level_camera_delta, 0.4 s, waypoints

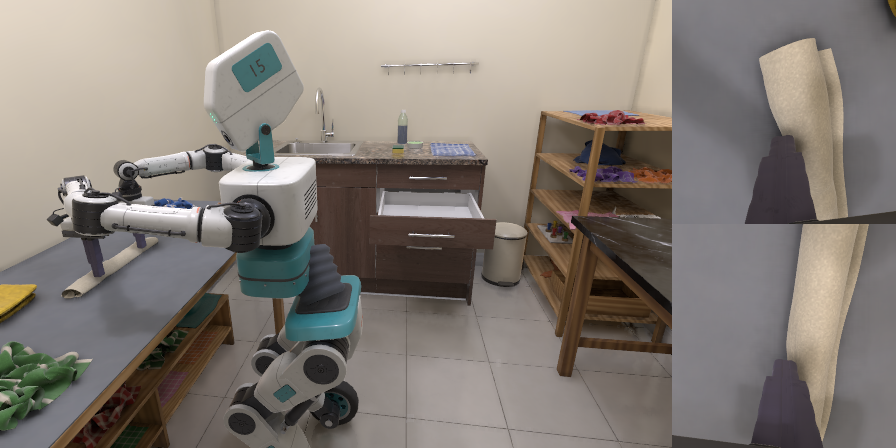R -683 535 1275, 0 100 0, -99 0 16, 0. L -716 534 1067, 0 100 0, -99 0 17, 0. Base. Camera 1351, -1 35 94, 100 2 0

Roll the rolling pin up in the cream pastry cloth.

R487495502500500500500 L486495502500500500501 B500500500
